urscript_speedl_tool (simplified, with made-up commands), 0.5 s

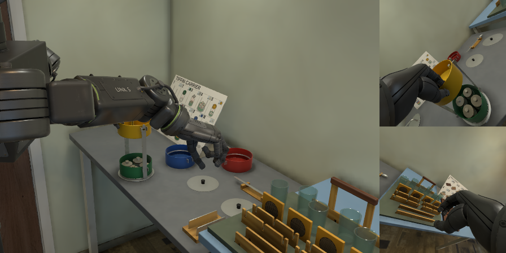R 48 399 776, 20 98 4, 96 -21 20, 19, tips 13 24 105, 20 55 106, 6 55 106, -8 33 56, -18 33 50. L -258 596 1450, 22 97 10, -89 24 -38, 0, tips 13 -34 104, 18 -43 106, 2 -42 105, -10 -43 102, -23 -51 91. Base. Camera 820, 1 38 93, 100 -2 0

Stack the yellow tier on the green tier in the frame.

right: speedl(in_tool([0.000, 0.000, 0.000, 0.00, 0.00, 0.00]), a=5)
right: rq_move(197)
right: set_thumb([0.000, 0.000, 0.000])
right: set_index([0.000, 0.000, 0.000])
right: set_middle([0.000, 0.000, 0.000])
right: set_ring([0.000, 0.000, 0.000])
right: set_little([0.000, 0.000, 0.000])
left: speedl(in_tool([0.003, 0.042, 0.171, -0.06, 0.02, 0.00]), a=5)
left: rq_move(255)
left: set_thumb([0.000, 0.000, 0.000])
left: set_index([0.000, 0.000, 0.000])
left: set_middle([0.000, 0.000, 0.000])
left: set_ring([0.000, 0.000, 0.000])
left: set_little([0.000, 0.000, 0.000])
set_base([0.000, 0.000, 0.000])
